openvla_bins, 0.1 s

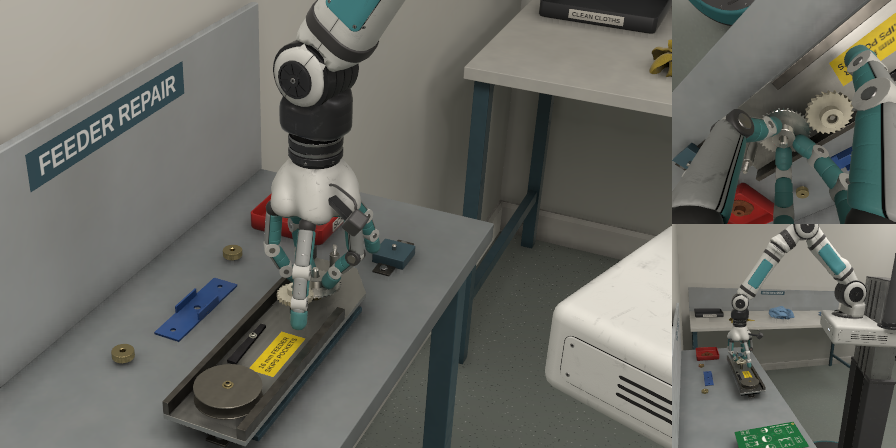R -24 57 1213, -1 87 50, -88 -24 40, 19, tips 0 -17 146, 89 -29 145, 10 14 146, -11 15 146, -90 -29 145. Base. Camera 725, 2 -87 -50

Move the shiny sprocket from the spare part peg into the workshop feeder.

128 129 129 128 128 128 7 128 128 128 128 128 128 128 128 128 128 128 128 128 128 128 128 128 128
